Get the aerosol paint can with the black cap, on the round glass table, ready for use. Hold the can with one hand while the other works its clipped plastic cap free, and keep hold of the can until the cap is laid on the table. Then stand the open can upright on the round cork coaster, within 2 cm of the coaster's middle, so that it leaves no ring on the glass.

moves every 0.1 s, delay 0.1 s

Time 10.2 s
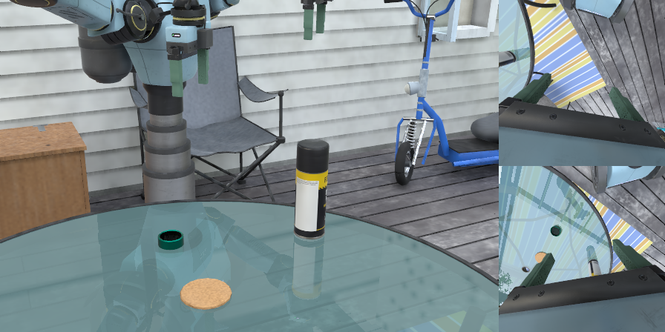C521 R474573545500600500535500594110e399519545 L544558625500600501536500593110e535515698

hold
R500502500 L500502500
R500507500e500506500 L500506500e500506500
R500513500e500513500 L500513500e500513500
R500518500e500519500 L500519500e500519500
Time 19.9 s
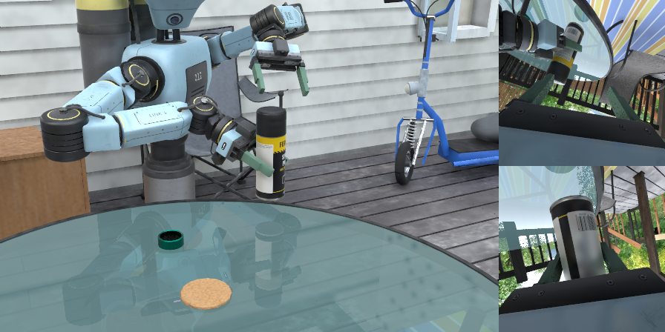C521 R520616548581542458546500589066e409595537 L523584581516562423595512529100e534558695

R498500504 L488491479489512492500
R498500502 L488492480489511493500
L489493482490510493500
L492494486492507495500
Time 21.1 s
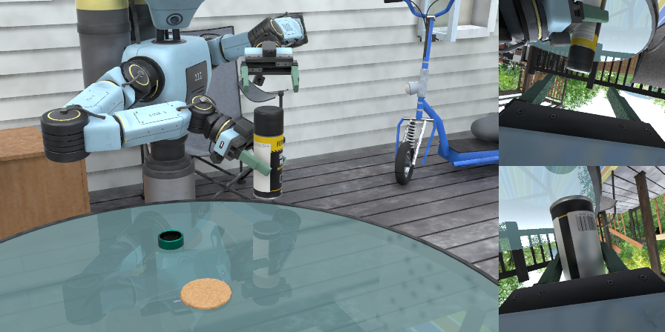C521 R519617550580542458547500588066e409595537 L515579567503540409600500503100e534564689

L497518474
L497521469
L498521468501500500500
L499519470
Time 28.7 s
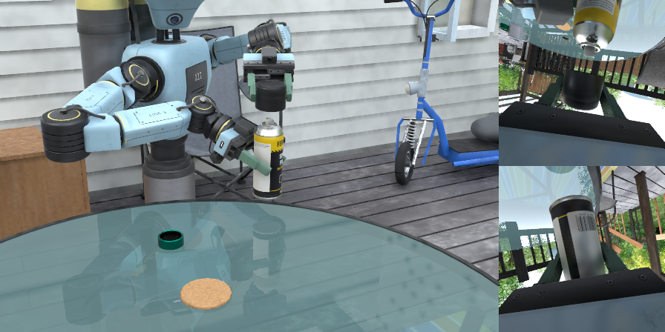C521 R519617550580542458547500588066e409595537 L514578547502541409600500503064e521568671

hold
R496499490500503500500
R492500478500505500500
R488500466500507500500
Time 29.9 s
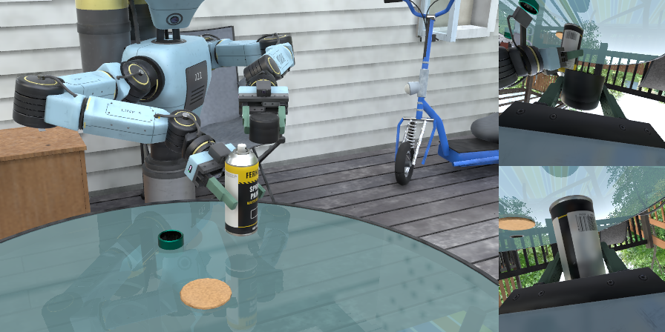C521 R503617504563542435572499569066e396579541 L511599547499536407600500499064e524577672

R481501450500511500500 L490550500497503500500
R480499449500511500500 L490548500497503500500
R481500449500510500500 L491549501498502500500
R482500452500510500500 L493545501498502500500
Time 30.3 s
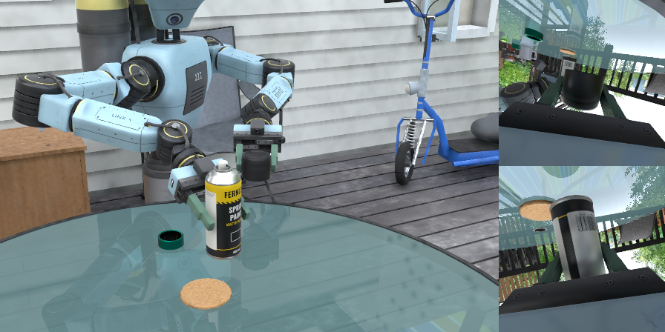C521 R494617481551542425583500556066e396578541 L506620547495532405600500495064e525595672

R483501456500510500500 L494541500
R487501467499507500500 L497531500
R491499478499505501500 L499521500
R496498490 L501510501
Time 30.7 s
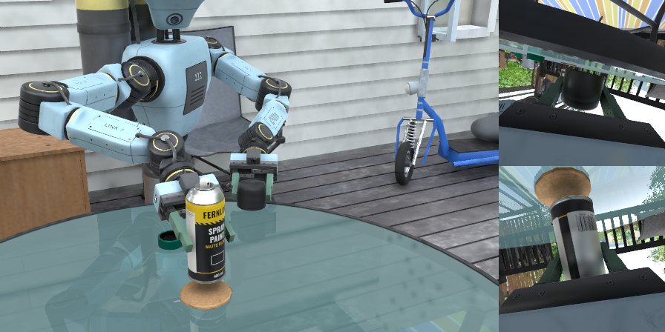C521 R488618464542542419589500546066e398582540 L504636547494530405600500493064e522610672

L500503501
hold
R500500501
hold
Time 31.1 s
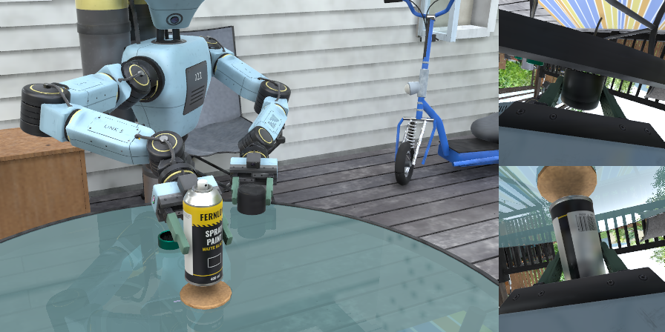C521 R487618462540542419590500545066e399583540 L504638547494531405600500494064e521612673

L500502500
L500504500
L500505500
L500505500
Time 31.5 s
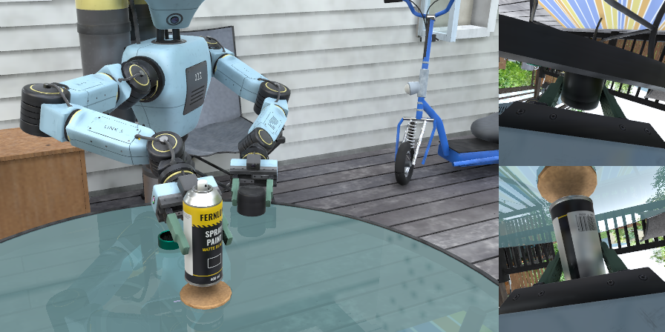C521 R487618462540542419589500545066e399583540 L504639547494530405600500493064e521612673

L500500500
hold
hold
hold
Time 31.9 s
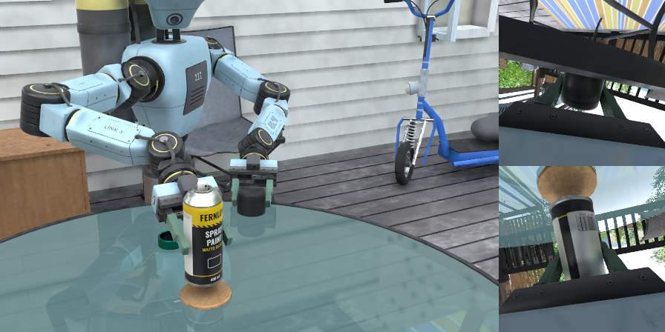C521 R487618462540542419589500545066e399583540 L504639547494531405600500493064e521612672

hold
hold
L501500500500500500531
hold
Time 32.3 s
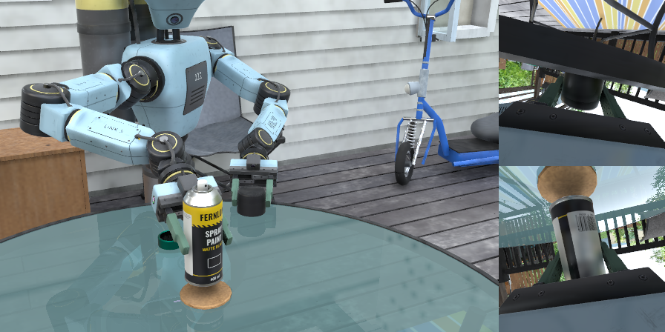C521 R487618462540542419589500545066e399583540 L504639547494531405600500493064e521612672

hold
hold
hold
R500501500 L500496506
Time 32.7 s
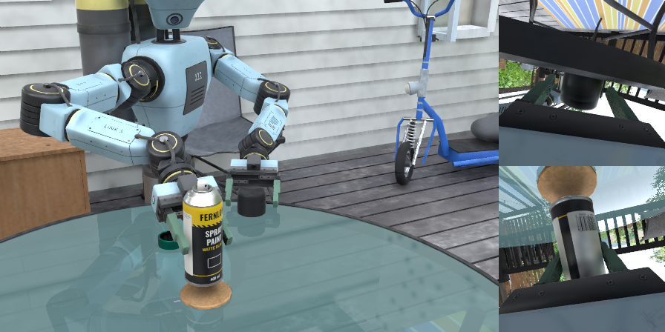C521 R487618462540542419589500545066e399583540 L505639547494531405600500494095e521612672

R500503500 L500491513
R501505500 L502485523
R501506500 L502479532
R501506500 L503476537
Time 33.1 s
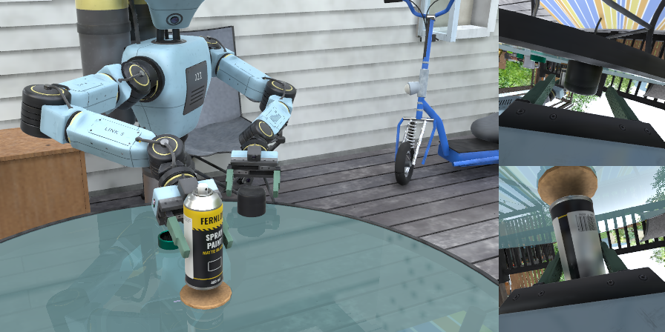C521 R487620462540542419589500545066e399583540 L505634555494531405600500494095e526612678

R500506500 L502477537
R500506500 L501481530
R500504500500499500500 L501486521
L500492512
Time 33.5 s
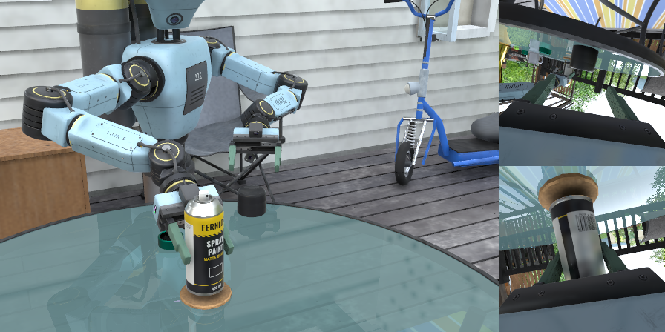C521 R488622462541542419589500545066e400584539 L506625569494531405600500494095e535610690

hold
hold
R500500500
R500501500
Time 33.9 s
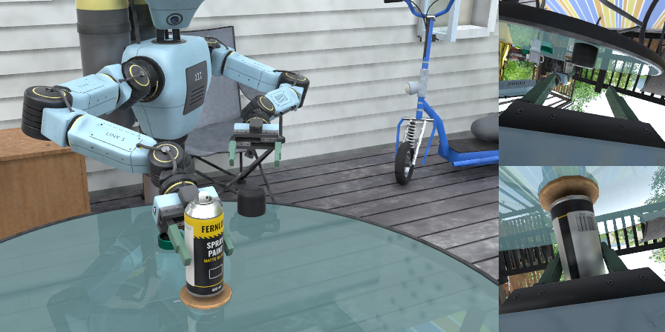C521 R488623462541542419589500545066e400584539 L506624571494531405600500494095e537609693

R500503500 L500500500499500500500
R500504501
R500505501
R500505500
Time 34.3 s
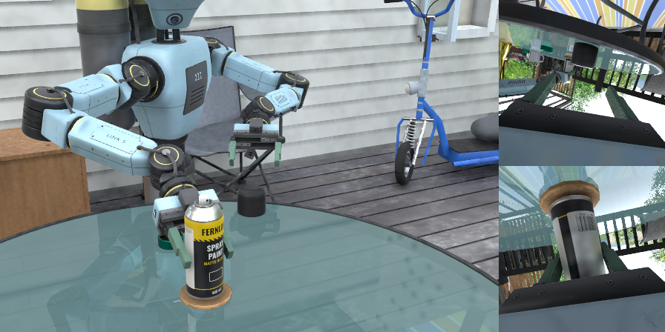C521 R488624462541542419589500545066e400585539 L506624571494530405600500494095e537610693

R500504500
R500500500500500500500 L500500500
hold
hold
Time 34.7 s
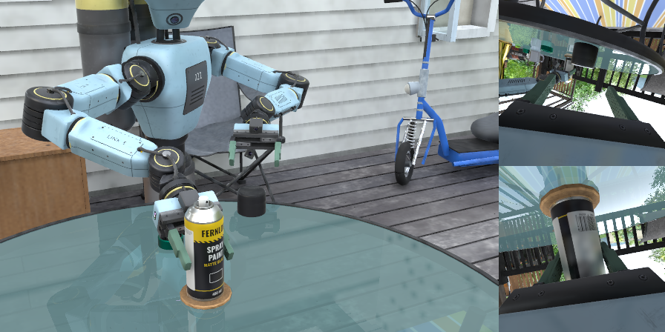C521 R488625462541542419589500546066e400585539 L506624571494530405600500494095e537610693

hold
hold
hold
R500500500500500500529
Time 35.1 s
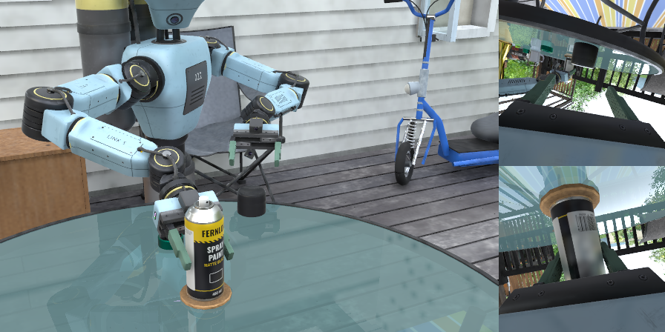C521 R488625462541542419589500546066e400585539 L506624571494530405600500494095e537610693

hold
hold
hold
hold
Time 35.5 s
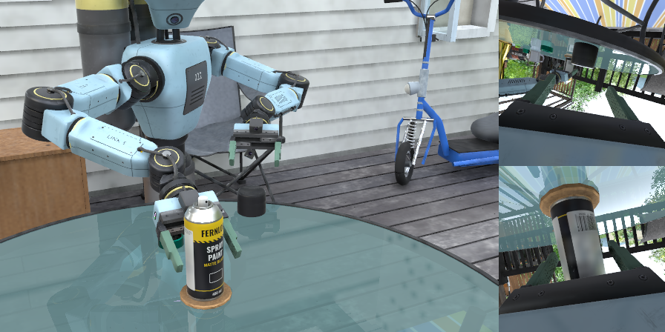C521 R488625462541542419589500546095e400585539 L506624571494530405600500494095e537610693

R497497505
R494492512
R489484520
R485477529
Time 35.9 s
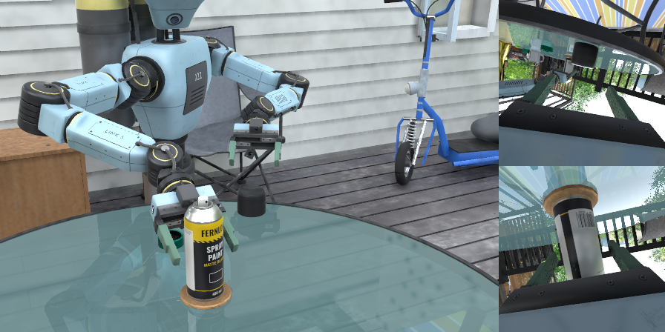C521 R486622466541542419589500546095e398582540 L506624571494530405600500494095e537610693

R483473534
R483473534
R486479528
R490485520
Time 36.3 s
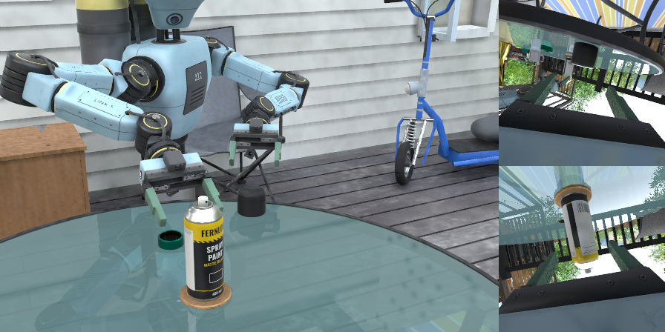C521 R479611480541542419589500545095e389569546 L506624571494530405600500494095e537610693

R494491512
hold
hold
hold
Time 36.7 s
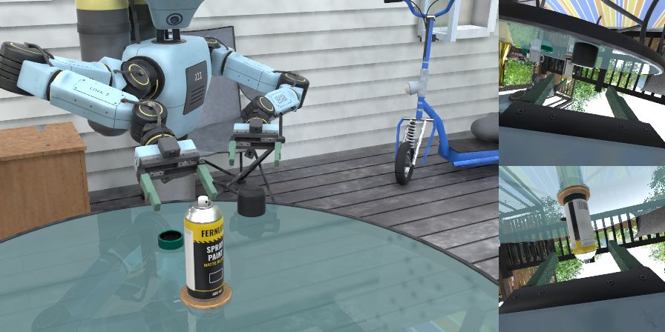C521 R476608484541542419589500545095e386564550 L506624571494530405600500494095e537610693

hold
hold
hold
hold
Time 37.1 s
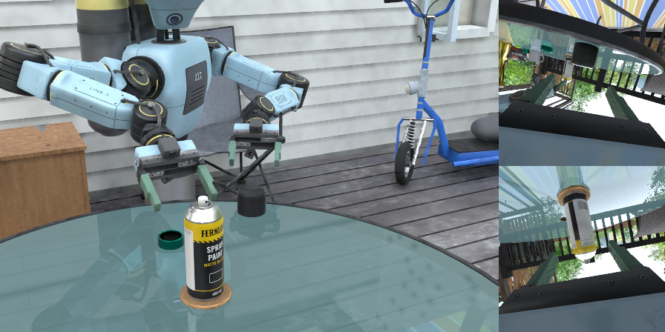C521 R476608484541542419589500546095e386564550 L506624571494530405600500494095e537610693

hold
hold
hold
hold
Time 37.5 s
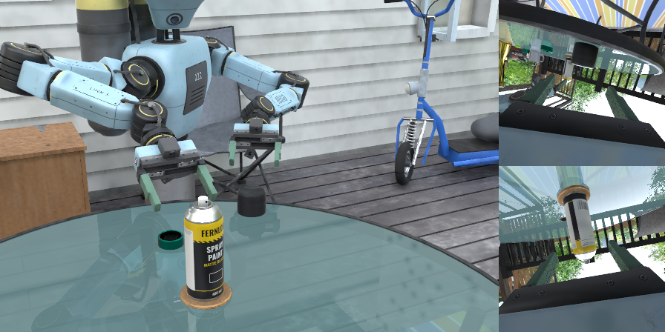C521 R476608484541542419589500546095e386564550 L506624571494530405600500494095e537610693

hold
hold
hold
hold
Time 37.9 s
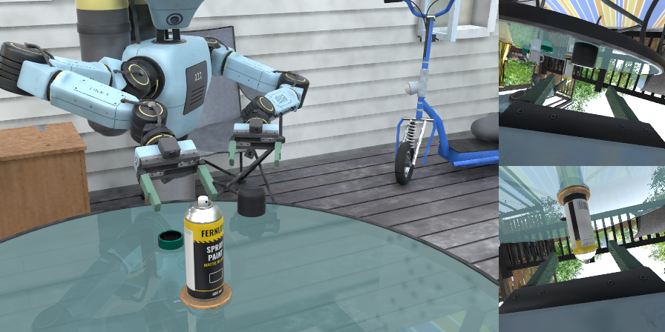C521 R476608484541542419589500546095e386564550 L506624571494530405600500494095e537610693

hold
hold
hold
hold
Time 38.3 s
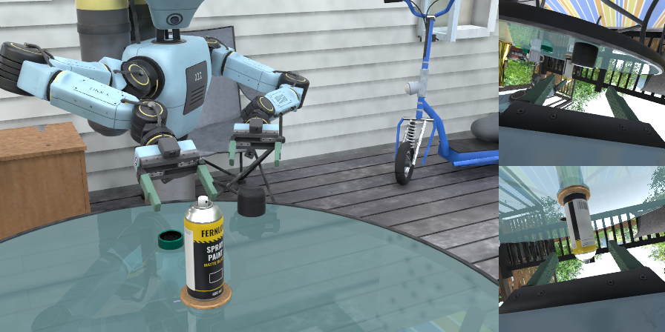C521 R476608484541542419589500546095e386564550 L506624571494530405600500494095e537610693

done
